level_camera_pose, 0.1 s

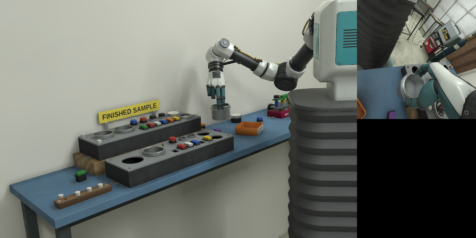R 154 369 1684, -1 100 0, -8 0 -100, 69, tips 15 6 124, 23 89 126, 7 91 126, -10 43 56, -22 41 51. Base. Camera 535, -1 24 97, 100 6 0
R539592671499600500492500400069t500500500i500500500m500500500r500500500l500500500 B500500500

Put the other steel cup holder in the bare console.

R538592671500600500492500400054t503535494i498482499m500481497l501499501 B540541523
